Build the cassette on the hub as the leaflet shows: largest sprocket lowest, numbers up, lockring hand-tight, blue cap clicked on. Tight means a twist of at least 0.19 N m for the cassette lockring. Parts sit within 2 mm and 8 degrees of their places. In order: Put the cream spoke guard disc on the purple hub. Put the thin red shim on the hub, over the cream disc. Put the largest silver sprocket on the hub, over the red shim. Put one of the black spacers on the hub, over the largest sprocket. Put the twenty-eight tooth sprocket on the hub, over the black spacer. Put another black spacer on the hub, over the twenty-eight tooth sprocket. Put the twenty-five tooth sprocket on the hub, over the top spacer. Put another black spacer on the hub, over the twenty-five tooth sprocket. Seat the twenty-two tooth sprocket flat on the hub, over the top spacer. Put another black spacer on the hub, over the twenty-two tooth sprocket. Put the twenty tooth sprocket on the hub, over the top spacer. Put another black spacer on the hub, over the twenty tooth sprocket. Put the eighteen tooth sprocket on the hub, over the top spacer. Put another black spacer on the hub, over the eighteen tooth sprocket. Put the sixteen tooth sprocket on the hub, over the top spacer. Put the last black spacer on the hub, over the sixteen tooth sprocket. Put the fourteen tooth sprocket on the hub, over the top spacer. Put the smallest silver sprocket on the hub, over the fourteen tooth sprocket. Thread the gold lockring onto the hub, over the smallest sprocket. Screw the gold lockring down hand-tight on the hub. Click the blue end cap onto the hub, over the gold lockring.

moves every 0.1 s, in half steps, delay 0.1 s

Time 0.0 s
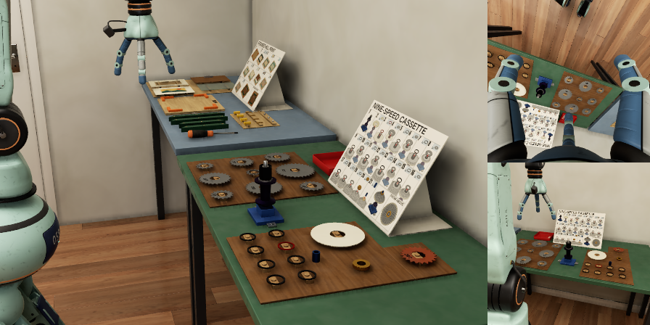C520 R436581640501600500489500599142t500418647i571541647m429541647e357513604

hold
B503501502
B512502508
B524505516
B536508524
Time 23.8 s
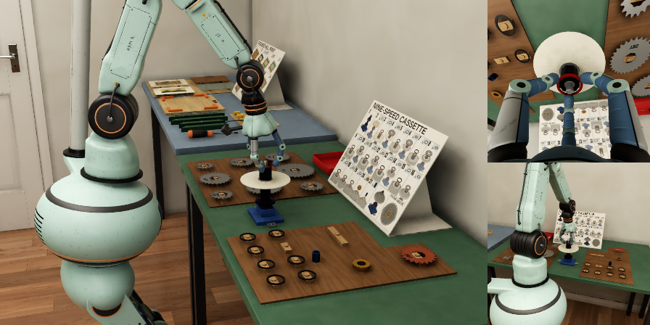C520 R516645642516599502541492591038t500474647i525515646m477514647e448519642

R504502501499500514500
R504502501499500520500
R503500500498500522500
R503500500
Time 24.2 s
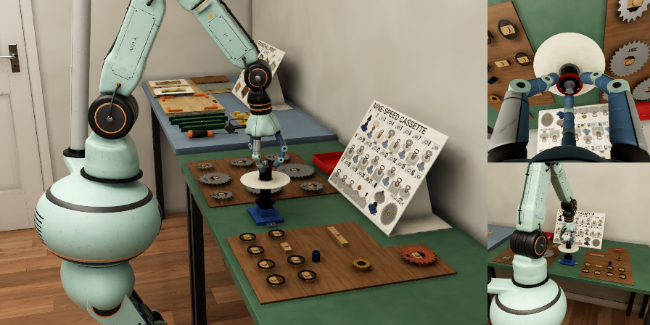C520 R516646642504600501542497591038t500474647i525515646m477514647e454521642

R502502501499500504500
hold
R500500500
hold
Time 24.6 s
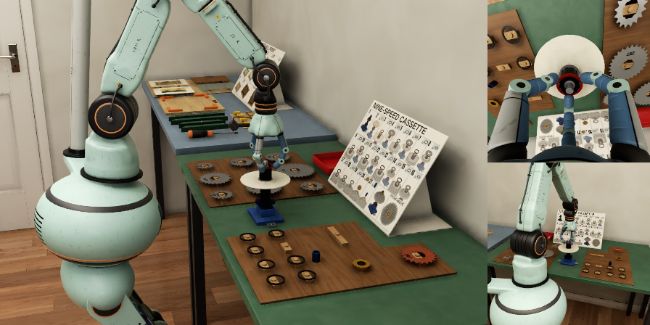C520 R516646642500600500542500591038t500474647i525515646m477514647e455522642

R500508500
R500518500
R500524500
R500524500
R500522500
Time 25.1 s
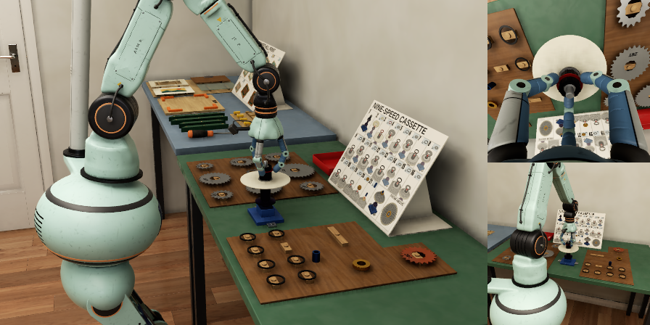C520 R516650642500600500542500591038t500474647i525515646m477514647e458523642

R500520500t500502500i498498500m503499499
R500512500t500501500i499499500m501500500
Rt500499500i501501500m499501500
Rt500497500i502502500m497501500
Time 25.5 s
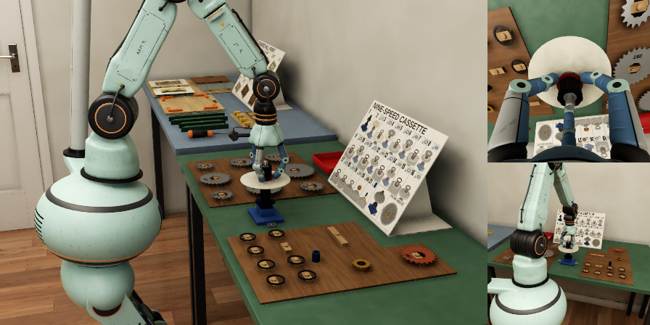C520 R516653642500600500542500591039t500474647i526515647m477514647e460524642

Rt500495500i504503500m495502500
Rt500493500i506503500m494503500
Ri502501500
hold
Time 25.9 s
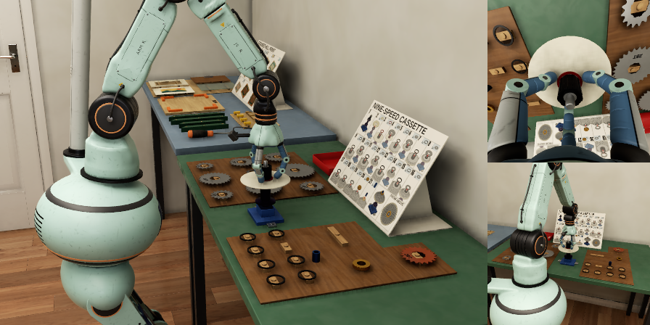C520 R516653642500600500542500591048t500469647i529517647m473516647e460524642

Rm499500500
hold
hold
R500484500t500489500i510506500m491506500
R500464500t500477500i520512500m480512500
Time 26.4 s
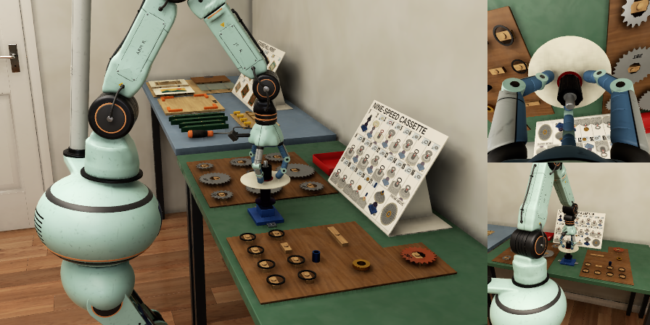C520 R516652642500600500542500591055t500464647i531518647m469518647e459524642

R500440500499500502500t500467500i529517500m471517500
R500428503t500466500i532518500m467519500
R506438518500502500500t500478500m477513499
R511460534t500488500i513507499
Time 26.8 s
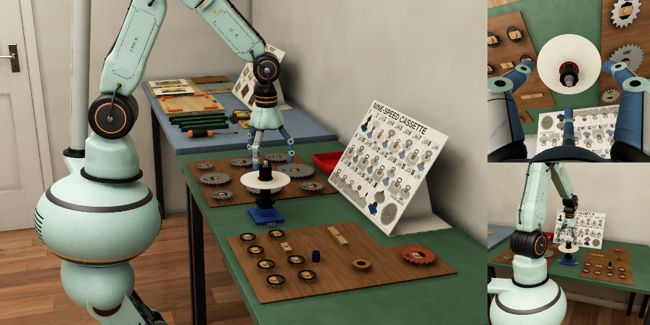C520 R517638644500600500543500590134t500425648i565537648m434538648e450520642

R516482548500504500500t500493499
R519494553
R517500552502504501500t500498499
R516502554502504501500
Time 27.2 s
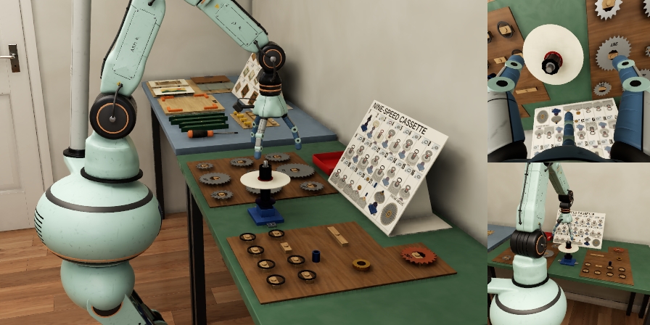C520 R520636654500600500545500589142t500419647i569540647m431540647e452521645

R518504555500504500500t500501500
R517508552500504500500
R517510552500504500500
R517512552500504500500
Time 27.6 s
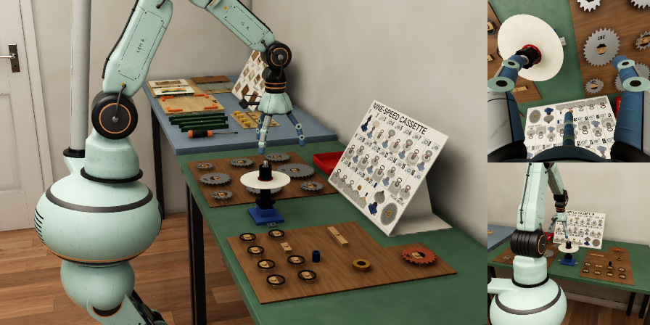C520 R524637666500600499548501588142t500420647i569540647m431540647e457524649

R517516552
R514520550503502500500
R514522550
R516524548
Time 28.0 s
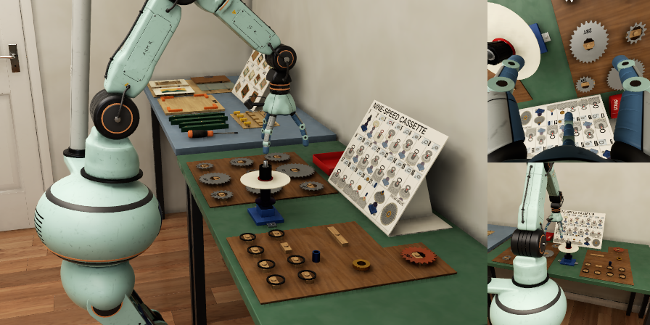C520 R528641677500600500550500587142t500420647i569540647m431540647e462527654

R516526548500502500500
R517526546
R517524546
R516524548501502498500
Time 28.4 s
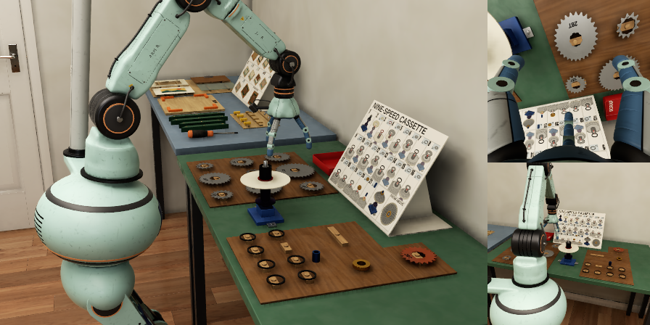C520 R532646688499600500550501586142t500420647i569540647m431540647e468533660

R516526548
R514526547
R516526548
R516526548500502500500
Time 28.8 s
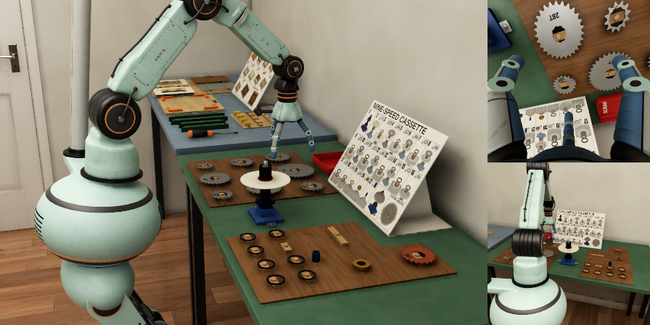C520 R535652698500600500551500586142t500420647i569540647m431540647e473539666

R516526548
R516526548501502498500
R516526548
R515526545
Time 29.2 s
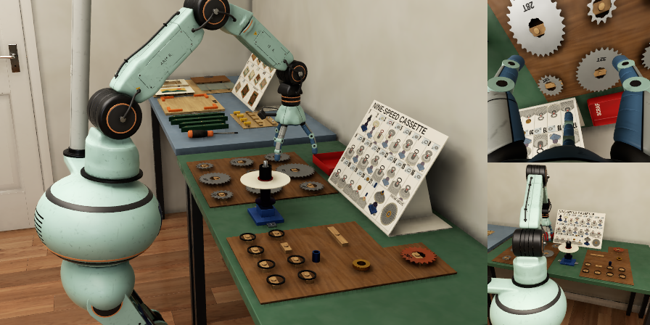C520 R538658709500600500553500585142t500420647i569540647m431540647e477546672

R516526548500502500500
R516526548
R516526548
R515526545501502498500
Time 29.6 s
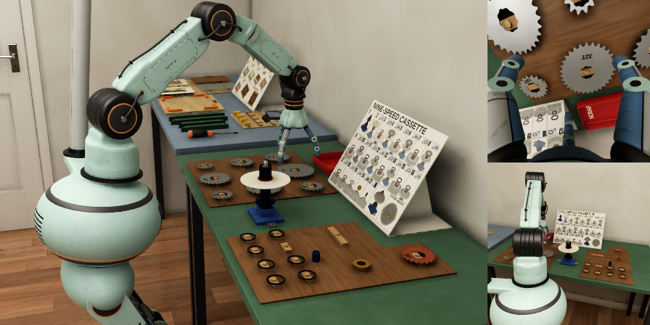C520 R542663719500600499554501584142t500420647i569540647m431540647e481555679

R513532541
R511538537
R507540523
R504536511
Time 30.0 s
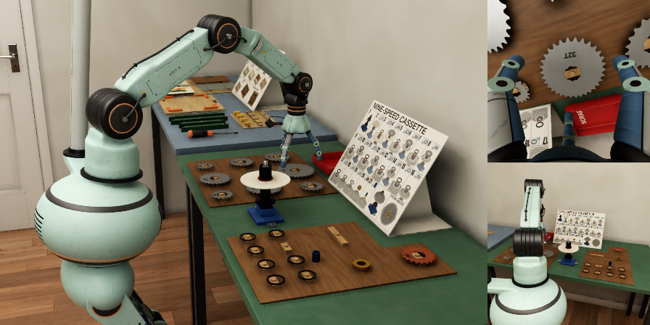C520 R544671727500600499554501584142t500420647i569540647m431540647e484564684

R502522504
hold
hold
hold
hold
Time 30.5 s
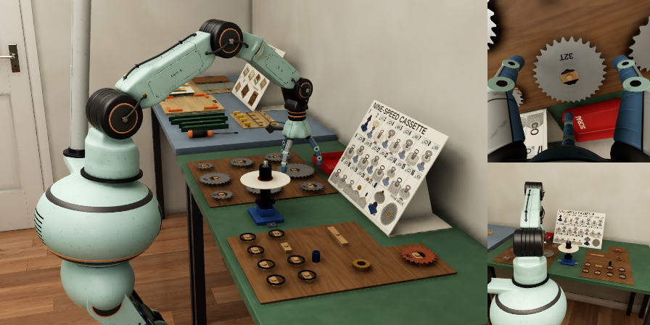C520 R545674727500600500554500584142t500420647i569540647m431540647e485566684

R500502500500496500500
R500504500502490501500
R499504502502484501500
R498506499500482500500
R497512500500486500500
